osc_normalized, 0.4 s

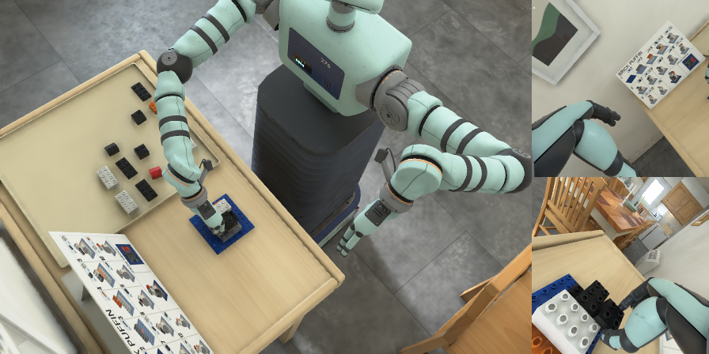R 520 91 930, -1 0 -100, 5 100 0, 17, tips 13 18 104, 12 57 105, 5 38 53. L 399 395 1253, 0 0 -100, -100 0 0, 81, tips 13 10 103, 18 -89 104, 3 -90 105. Base. Camera 876 514 2324, -36 -28 -89, -72 69 7

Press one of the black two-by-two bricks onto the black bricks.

[-0.004, -0.002, -0.020, 0.000, 0.000, 0.000, 0.97, 0.000, 0.000, 0.000, 0.000, 0.000, 0.000, 0.000, 0.000, 0.000, 0.000, 0.000, 0.000, 0.000, 0.000, 0.000, -1.00, 0.000, 0.000, 0.000, 0.000, 0.000, 0.000, 0.000, 0.000, 0.000, 0.000, 0.000, 0.000]
